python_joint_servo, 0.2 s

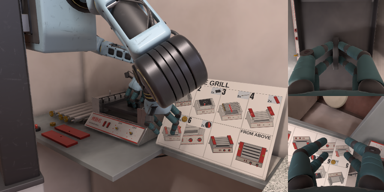R joints -3 57 -50 137 8 -68 -55, 323 -159 142, 44 14 -89, -53 84 -13, 36, tips 19 -26 131, 19 26 131, -19 26 131, -19 -26 131. L joints 55 36 -82 88 54 -93 -111, 444 222 117, -8 32 -95, 97 25 0, 5, tips 19 10 130, 19 -11 131, -19 -11 130, -19 11 130. Torso joints 902. Base. Camera -187 -763 445, 56 79 -24, 82 -58 -1
right.servo_j([-0.055, 0.996, -0.873, 2.391, 0.147, -1.187, -0.960])
right.gripper.move(0.036)
right.move_thumb(0.019, -0.026, 0.131)
right.move_index(0.019, 0.026, 0.131)
right.move_middle(-0.019, 0.026, 0.131)
right.move_ring(-0.019, -0.026, 0.131)
left.servo_j([0.952, 0.622, -1.439, 1.531, 0.948, -1.629, -1.940])
left.gripper.move(0.005)
left.move_thumb(0.019, 0.010, 0.130)
left.move_index(0.019, -0.011, 0.131)
left.move_middle(-0.019, -0.011, 0.130)
left.move_ring(-0.019, 0.011, 0.130)
torso.move(0.902)
base.move(0.000, 0.000, 0.000)

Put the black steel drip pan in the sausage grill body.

right.servo_j([-0.057, 0.997, -0.873, 2.391, 0.146, -1.185, -0.959])
left.servo_j([0.927, 0.602, -1.453, 1.487, 0.924, -1.586, -1.944])
left.gripper.move(0.000)
left.move_thumb(0.019, -0.012, 0.118)
left.move_index(0.019, 0.023, 0.107)
left.move_middle(-0.019, 0.023, 0.107)
left.move_ring(-0.019, -0.023, 0.108)
